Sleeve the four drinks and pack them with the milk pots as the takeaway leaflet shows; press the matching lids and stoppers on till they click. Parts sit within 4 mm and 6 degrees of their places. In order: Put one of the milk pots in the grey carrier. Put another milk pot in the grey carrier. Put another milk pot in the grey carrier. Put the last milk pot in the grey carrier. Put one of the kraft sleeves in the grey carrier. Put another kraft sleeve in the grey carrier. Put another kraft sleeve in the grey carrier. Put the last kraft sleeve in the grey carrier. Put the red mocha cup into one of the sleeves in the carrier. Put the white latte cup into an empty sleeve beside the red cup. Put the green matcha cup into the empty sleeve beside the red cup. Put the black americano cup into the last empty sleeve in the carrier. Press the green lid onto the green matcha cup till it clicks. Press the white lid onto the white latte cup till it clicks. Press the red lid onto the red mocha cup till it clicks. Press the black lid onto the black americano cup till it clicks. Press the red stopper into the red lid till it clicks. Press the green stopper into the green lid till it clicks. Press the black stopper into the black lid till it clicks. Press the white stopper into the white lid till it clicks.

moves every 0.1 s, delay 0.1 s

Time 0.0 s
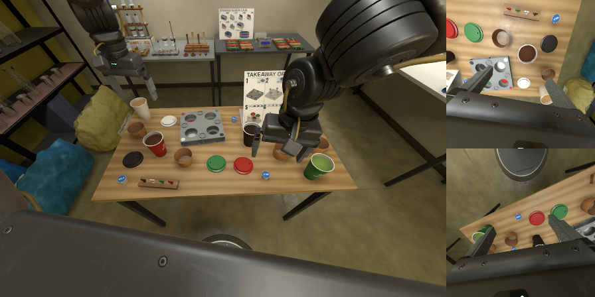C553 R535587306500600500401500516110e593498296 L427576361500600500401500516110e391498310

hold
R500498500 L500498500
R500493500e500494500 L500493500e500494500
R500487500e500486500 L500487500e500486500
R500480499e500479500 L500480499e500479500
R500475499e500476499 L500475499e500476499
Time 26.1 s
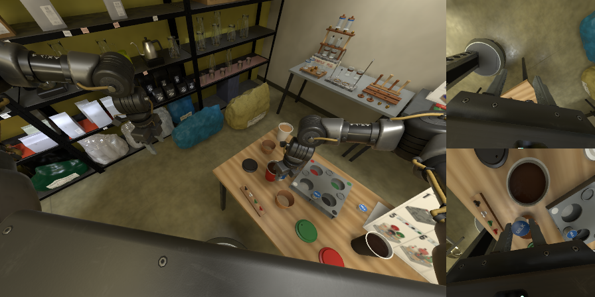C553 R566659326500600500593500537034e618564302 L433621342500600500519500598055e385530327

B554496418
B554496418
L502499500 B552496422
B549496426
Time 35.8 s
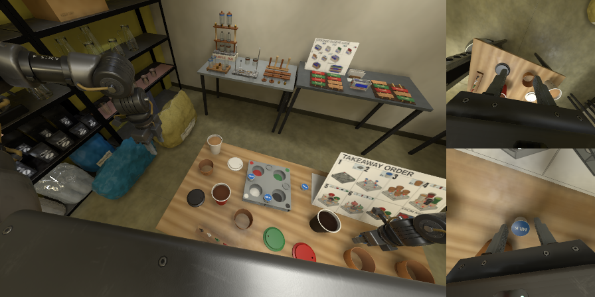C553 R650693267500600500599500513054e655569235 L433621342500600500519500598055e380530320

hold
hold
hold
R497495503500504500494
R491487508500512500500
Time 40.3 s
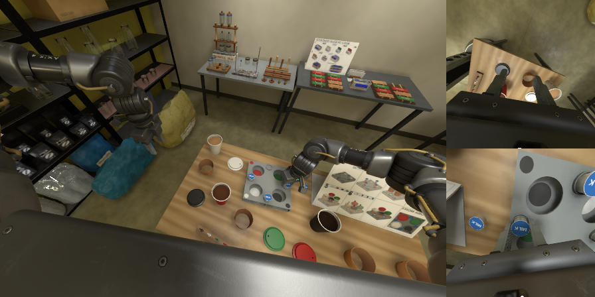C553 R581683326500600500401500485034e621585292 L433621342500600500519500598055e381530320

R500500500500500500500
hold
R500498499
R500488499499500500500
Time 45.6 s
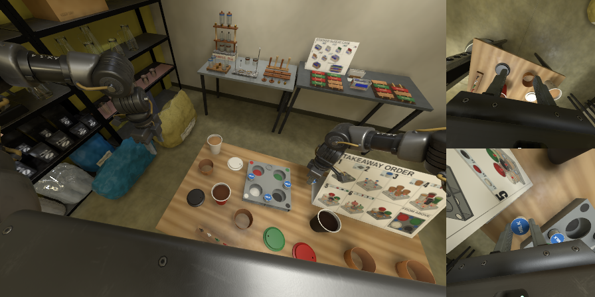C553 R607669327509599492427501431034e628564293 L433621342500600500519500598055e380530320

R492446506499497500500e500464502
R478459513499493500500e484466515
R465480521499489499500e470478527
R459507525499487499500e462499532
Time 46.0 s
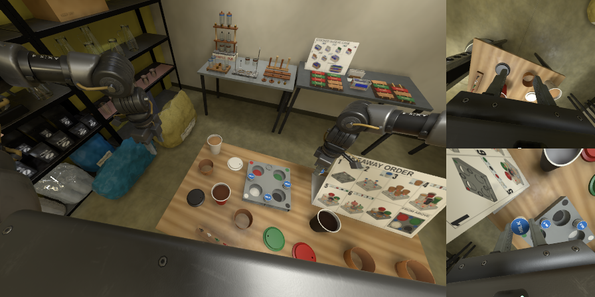C553 R603648330509599492430500428034e628550293 L433621342500600500519500598055e380530321

R458527526499486500500
R459536525500486500500
R460536524501486500500
R460537524501486500500
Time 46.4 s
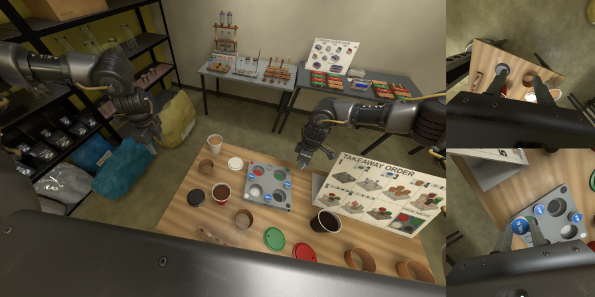C553 R586657341511599492447500415034e608556308 L433621342500600500519500598055e381530320

R460536524501487500500
R458536525501487500500
R463532523501488500500
R472524517501490500500
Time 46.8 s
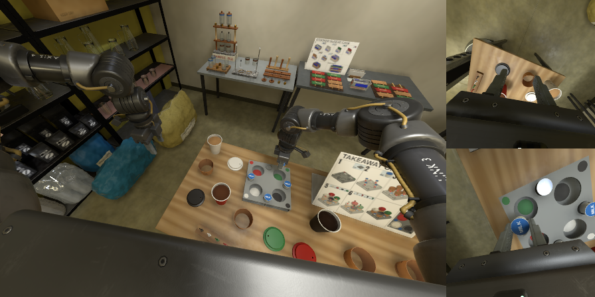C553 R572669349512599495461500408034e593565314 L433621342500600500519500598055e380530321

R484515510501494500500
R493507504
R499502501
hold
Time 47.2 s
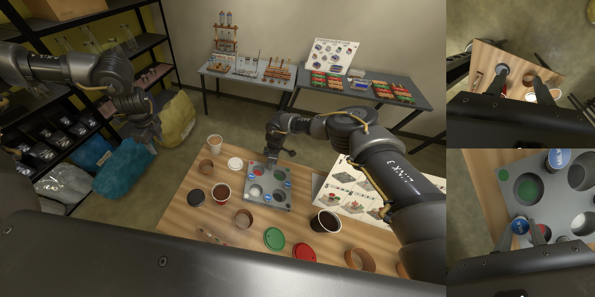C553 R564676354513599496470500405034e582571315 L433621342500600500519500598055e381530320

hold
R500508500500499500500
R500516500
R500517499
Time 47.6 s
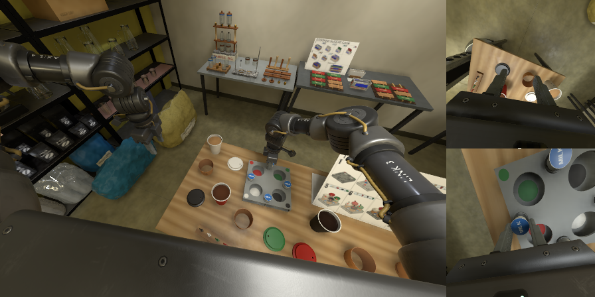C553 R564677355512599497470500405034e581572315 L433621342500600500519500598055e381530320

R500510500
R500505500
hold
hold
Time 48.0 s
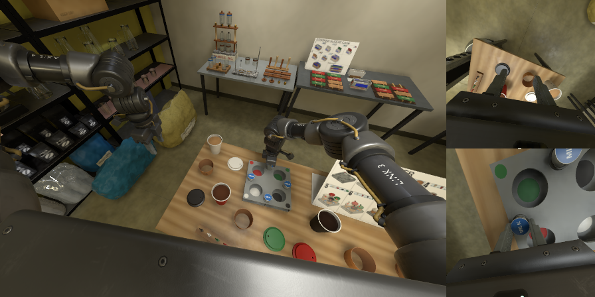C553 R564682354512599497470500404034e579576315 L433621342500600500519500598055e380530320

R501500500500500500540
R501500500500500500540
R501500500500500500540
R500500500500500500540
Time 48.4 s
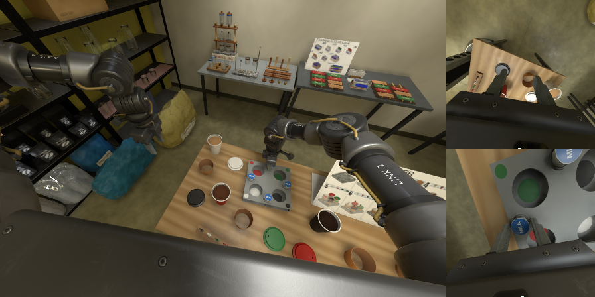C553 R564682354513599497471500404050e579576315 L433621342500600500519500598055e381530320

R500500500500500500540
R500500500500500500534
hold
hold
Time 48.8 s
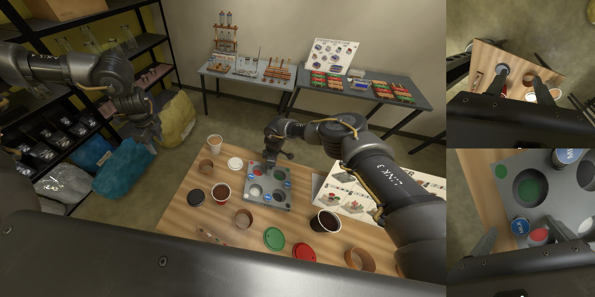C553 R564682355513599496471500404106e579576315 L433621342500600500519500598055e381530320

R500498500
R500487500
R501473498500500501500
R506461490500499502500
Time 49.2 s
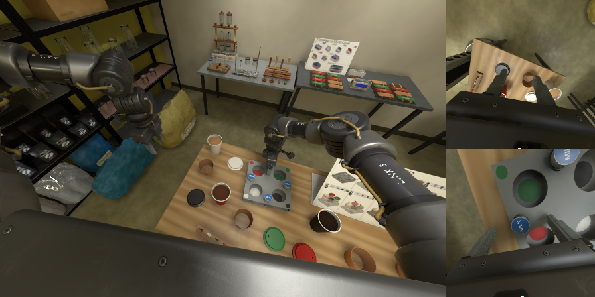C553 R564679355513599497470500404106e580575315 L433621342500600500519500598055e381530320

R513459479500498502500
R524471466500497502500e552471488
R531485455500496501500
R534495449500495501500
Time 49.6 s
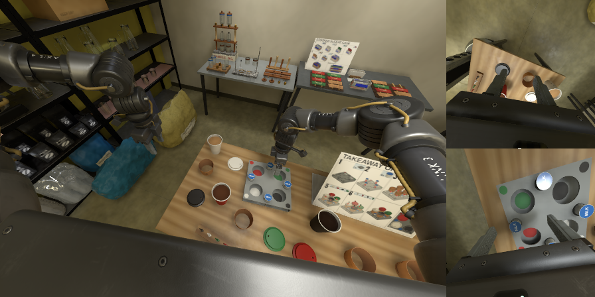C553 R570666345510599498473501404106e596562313 L433621342500600500519500598055e381529320

R534497448500495502500
R535496449499495502500
R534496449499496502500
R534496449500496501500e545493465
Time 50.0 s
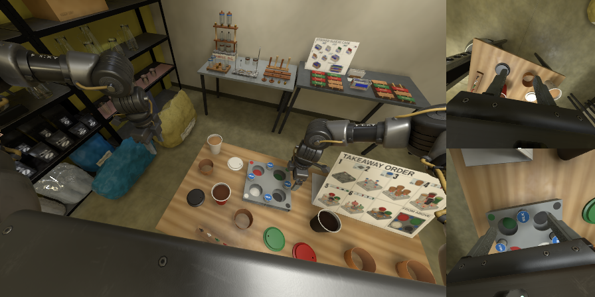C553 R583664325508600499480500402106e617559302 L433620342500600500519500598055e380529320

R534497448500496501500
R534498449499495501500e545503454
R534499449499495502500
R535500449500495502500
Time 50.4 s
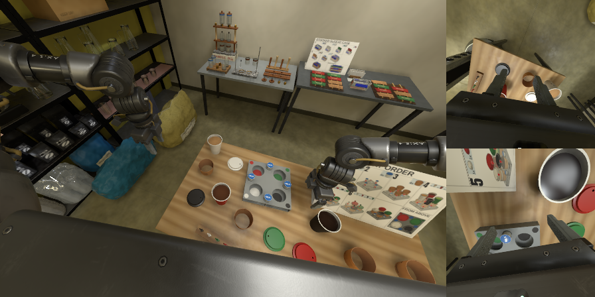C553 R598663302506600499487500401106e639559281 L433621342500600500519500598055e381530320

R535500448500496501500
R534500448500496501500e535505433
R533500449500496501500
R534500449500495501500
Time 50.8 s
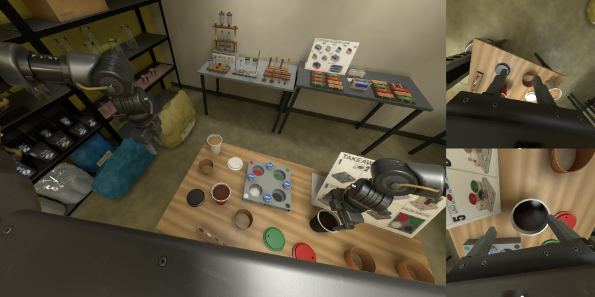C553 R610663284505600500492501400106e649560263 L433621342500600500519500598055e380530320

R534500450500495501500
R534503450499496502500
R533509451499496502500
R529521455500496502500
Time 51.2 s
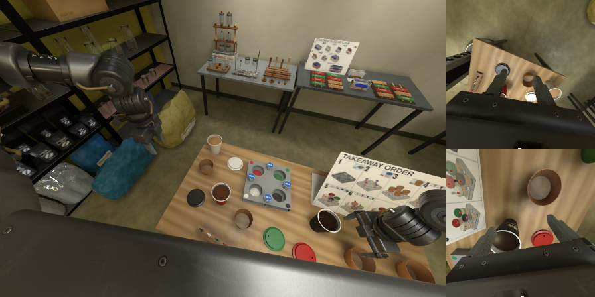C553 R623664265502600500499500400106e657559233 L433621342500600500519500598055e380530320

R526531461500496501500
R522531469500497501500
R515523479
R507512489
